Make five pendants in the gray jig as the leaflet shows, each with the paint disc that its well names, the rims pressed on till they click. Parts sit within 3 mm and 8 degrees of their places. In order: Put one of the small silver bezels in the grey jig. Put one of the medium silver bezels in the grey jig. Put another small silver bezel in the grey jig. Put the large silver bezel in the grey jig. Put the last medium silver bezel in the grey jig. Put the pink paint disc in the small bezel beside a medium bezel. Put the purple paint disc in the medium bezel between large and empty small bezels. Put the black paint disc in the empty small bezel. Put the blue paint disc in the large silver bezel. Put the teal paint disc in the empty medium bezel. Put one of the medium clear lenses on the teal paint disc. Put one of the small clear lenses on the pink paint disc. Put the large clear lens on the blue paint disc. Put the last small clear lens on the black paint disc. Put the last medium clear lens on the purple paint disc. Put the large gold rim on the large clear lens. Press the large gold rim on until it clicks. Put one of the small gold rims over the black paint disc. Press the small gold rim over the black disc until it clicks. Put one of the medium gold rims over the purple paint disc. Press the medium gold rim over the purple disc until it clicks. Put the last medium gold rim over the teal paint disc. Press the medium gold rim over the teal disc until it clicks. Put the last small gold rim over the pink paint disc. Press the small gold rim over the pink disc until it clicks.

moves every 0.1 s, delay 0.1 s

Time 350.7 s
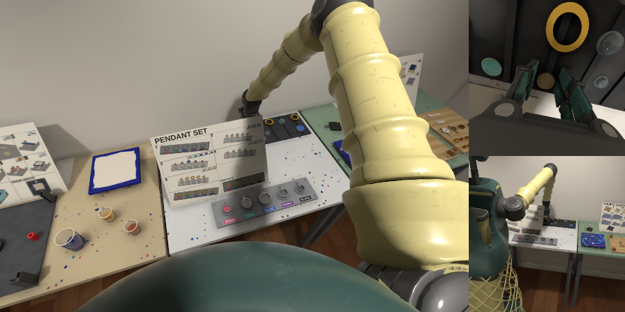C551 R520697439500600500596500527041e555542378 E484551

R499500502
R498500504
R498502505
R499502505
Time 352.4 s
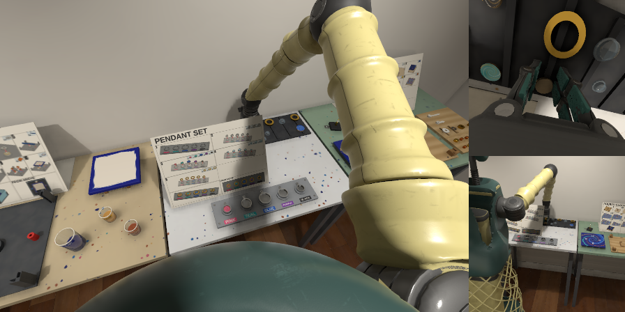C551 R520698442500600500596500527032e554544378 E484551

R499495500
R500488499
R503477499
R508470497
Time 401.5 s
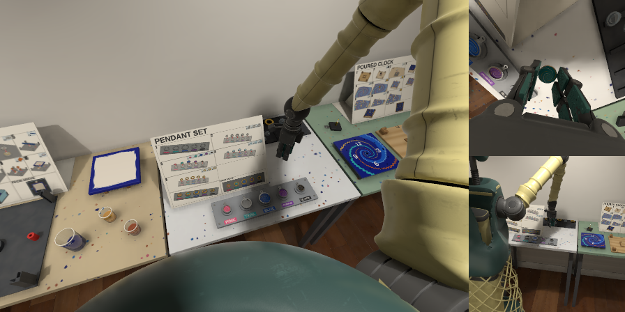C551 R553677395499600501555500583032e580507359 E484551

R479498449499516499500
R470503455499516500500
R465508460499516500500
R460512465499516500500
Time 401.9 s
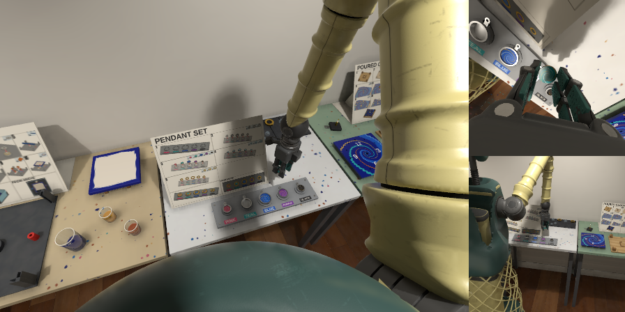C551 R543676372500600500576500565032e544499358 E484551

R458514469500516500500
R457516471500516500500
R457518472500516500500
R462518476500516501500
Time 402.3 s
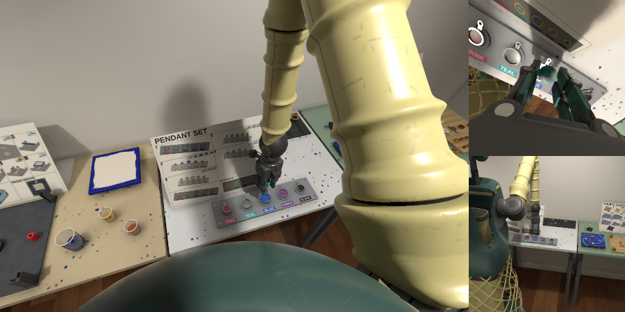C551 R525683359500600500589500545032e515505356 E484551

R469515481500515501500
R479510487499510501500
R487506492499505501500
R494503496
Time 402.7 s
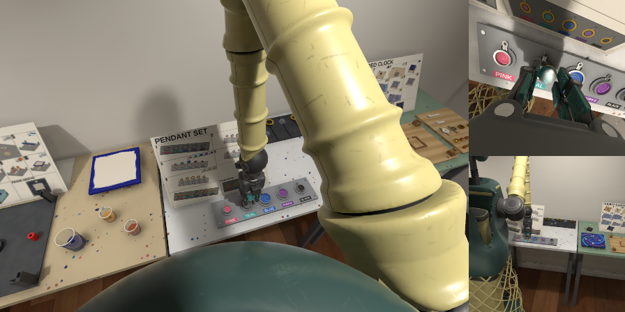C551 R514688352500600500596500529032e505510355 E484551

hold
hold
hold
hold
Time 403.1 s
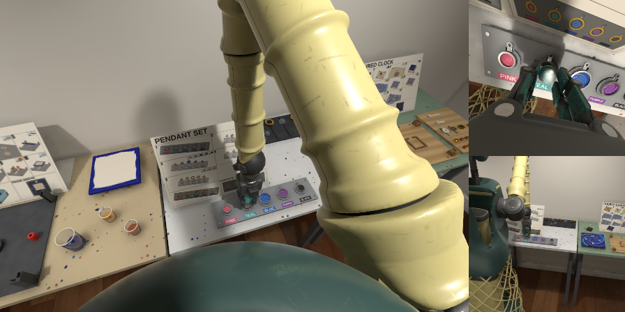C551 R512689351499600499596501527032e504511356 E484551

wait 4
R499503497501500499500
R498507495
R498510496500500499500
R499510499
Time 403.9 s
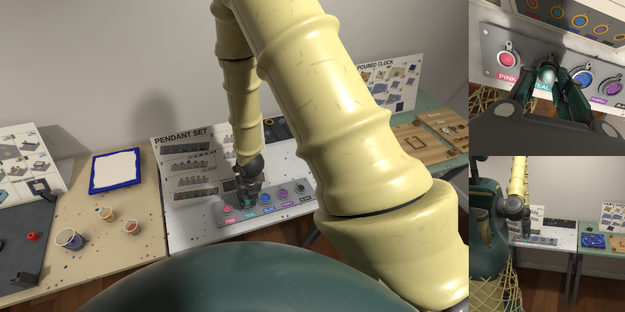C551 R512691350500600500596500527032e500514356 E484551

R501509500
R501507500
R500504499
hold
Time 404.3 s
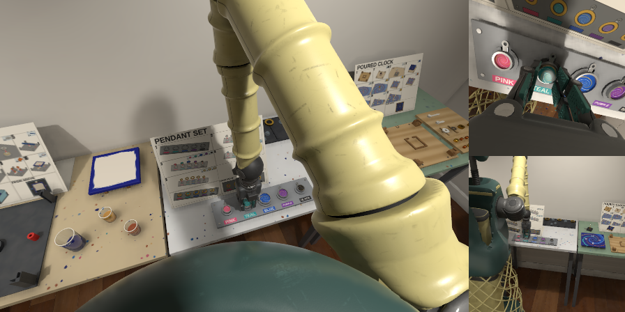C551 R512694350501600500596499527032e499516357 E484551

hold
R500502500
hold
R500501500
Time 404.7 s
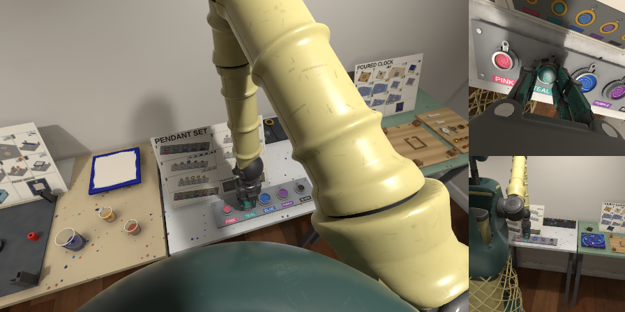C551 R512694350501600500596499527032e499516356 E484551

R500500500
R500501500
R500502500e494503499
Re494503499
